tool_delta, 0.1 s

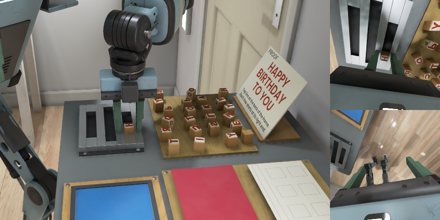R -301 299 564, 0 100 0, -59 0 -81, 110. L -61 469 737, 0 100 1, 99 0 16, 32. Base. Camera 493, 2 51 86, 100 -4 0

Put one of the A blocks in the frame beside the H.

L501503479500500497500 B500500500
